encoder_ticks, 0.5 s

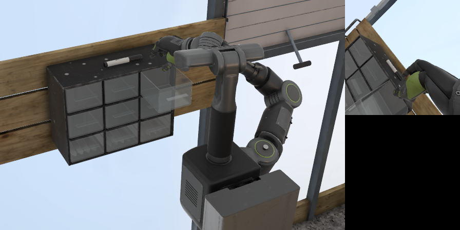R joints 113 56 117 114 -104 -77 39, 479 -50 1352, 47 11 -87, 81 34 48, 25, tips 16 22 113, 17 77 113, 6 50 71, -12 46 63, -26 44 58. Torso joints 839. Camera -936 733 2187, 72 -43 -54, -49 -87 4
3329,2680,3374,3344,866,1176,2495,25,16,22,113,17,77,113,6,50,71,-12,46,63,-26,44,58,839

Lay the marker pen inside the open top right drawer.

3390,2382,3286,2972,835,1032,2528,25,16,23,113,17,78,113,6,50,71,-12,46,63,-26,44,57,840
